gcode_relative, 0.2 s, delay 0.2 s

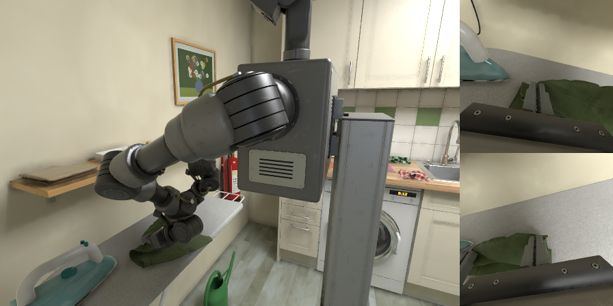R 519 -112 1003, 72 -1 -69, -1 -100 0, 2. L 533 76 957, 91 -1 -42, -1 -100 0, 5. Base. Camera -75 643 1451, 42 -88 -23, -90 -43 -1

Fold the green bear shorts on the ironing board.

T1 G91 G1 X-0.2 Y-0.4 Z-0.3 A-0.2 B-0.1 C0.0 S5.2
T2 G91 G1 X0.0 Y0.0 Z0.0 A0.0 B0.0 C0.0 S0.0
